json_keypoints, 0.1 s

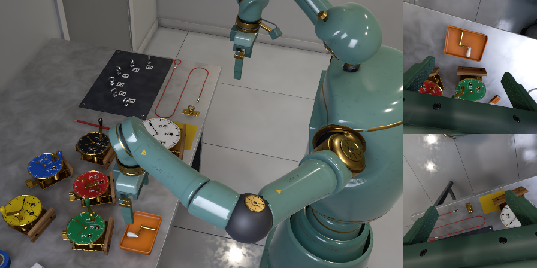R 410 -61 287, -1 0 -100, 0 100 0, 110. L 531 428 176, -1 0 -100, -14 99 0, 110. Camera 223 973 1009, 20 -69 -70, -94 -33 5
{"right": {"points": [411.3, -61.7, 406.9, 410.3, -126.4, 286.7, 410.2, 3.6, 287.1]}, "left": {"points": [532.1, 428.4, 295.8, 522.4, 492.7, 175.8, 540.0, 363.9, 175.7]}}

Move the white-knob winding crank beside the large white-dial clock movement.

{"right": {"points": [412.0, -61.8, 384.4, 411.0, -126.2, 264.1, 410.9, 3.8, 264.7]}, "left": {"points": [531.9, 429.2, 273.1, 522.2, 493.4, 153.1, 539.9, 364.6, 153.1]}}
